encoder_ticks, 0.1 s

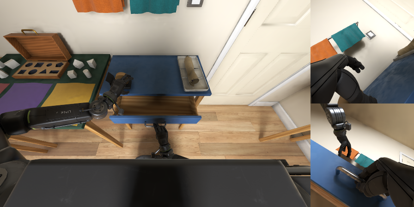R joints -3 21 -68 82 -131 -74 136, 338 -2 725, 94 31 -16, 15 5 99, 0, tips 14 38 103, 21 44 105, 4 34 101, -9 36 47, -18 35 43. L joints 61 66 -98 128 -47 -45 114, 500 141 891, 69 -33 -64, -58 28 -76, 66, tips 12 0 104, 20 -78 106, 5 -79 105, -8 -34 55, -18 -32 50. Torso joints 658. Base. Head 0 58. Camera 123 1 1313, 53 0 -85, 0 -100 0
2012,2289,1270,2986,561,1211,3597,0,14,38,103,21,44,105,4,34,101,-9,36,47,-18,35,43,2744,2797,931,3501,1510,1539,3345,66,12,0,104,20,-78,106,5,-79,105,-8,-34,55,-18,-32,50,658,0,0,2048,2049,2708

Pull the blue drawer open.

1973,2290,1287,2997,524,1208,3598,0,16,71,79,12,19,91,3,27,96,-9,36,46,-18,35,43,2743,2798,930,3502,1508,1538,3345,66,13,0,104,19,-79,105,5,-79,105,-8,-34,55,-17,-32,50,658,0,0,2048,2050,2708
